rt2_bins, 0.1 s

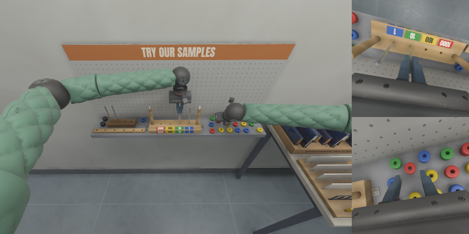R 747 -279 50, 57 0 -82, -1 -100 0, 42. L 735 -29 134, 0 0 -100, 0 100 0, 7. Base. Head 0 44. Camera 147 -4 663, 72 0 -70, -1 -100 0

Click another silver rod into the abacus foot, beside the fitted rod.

0 128 128 128 128 128 128 157 128 128 124 128 128 128 255 128 128 128 128 128
